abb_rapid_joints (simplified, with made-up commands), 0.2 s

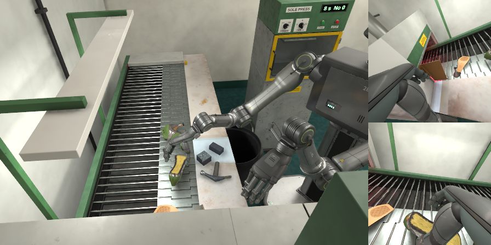R joints 34 24 86 5 -79 62, 808 -393 130, 32 26 -91, 67 -75 2, 88, tips 18 3 148, 25 108 149, 5 109 149, -15 109 145, -32 106 130. L joints 57 -12 98 -15 -115 13, 709 24 315, 0 0 -100, -100 0 0, 114, tips 18 13 147, 25 -124 148, 5 -124 149, -15 -125 145, -33 -123 122. Torso joints 771. Camera 1209 329 1061, -41 -65 -64, -83 56 -4
T_ROB_R: MoveAbsJ [34.1,23.6,86.2,5.3,-78.8,62.3], v10, fine, tool0;
T_ROB_R: g_MoveTo 88.1;
T_ROB_R: Set_thumb [18.0,2.7,148.0];
T_ROB_R: Set_index [25.0,108.1,149.4];
T_ROB_R: Set_middle [4.9,109.0,149.0];
T_ROB_R: Set_ring [-14.8,109.0,144.7];
T_ROB_R: Set_little [-31.7,106.4,129.7];
T_ROB_L: MoveAbsJ [56.5,-11.7,98.0,-15.4,-115.3,12.7], v10, fine, tool0;
T_ROB_L: g_MoveTo 114.2;
T_ROB_L: Set_thumb [17.9,12.6,147.0];
T_ROB_L: Set_index [25.1,-124.1,148.4];
T_ROB_L: Set_middle [4.8,-124.5,149.1];
T_ROB_L: Set_ring [-15.0,-125.3,144.6];
T_ROB_L: Set_little [-33.4,-122.9,122.4];
Set_torso [771.1];

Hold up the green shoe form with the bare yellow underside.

T_ROB_R: MoveAbsJ [34.0,23.5,86.2,5.3,-78.7,62.2], v10, fine, tool0;
T_ROB_R: g_MoveTo 88.3;
T_ROB_R: Set_thumb [18.0,3.7,148.0];
T_ROB_R: Set_index [24.9,108.3,149.4];
T_ROB_R: Set_middle [4.8,109.6,148.8];
T_ROB_R: Set_ring [-14.8,107.9,144.7];
T_ROB_R: Set_little [-32.6,110.3,128.1];
T_ROB_L: MoveAbsJ [56.5,-11.6,98.0,-15.4,-115.3,12.8], v10, fine, tool0;
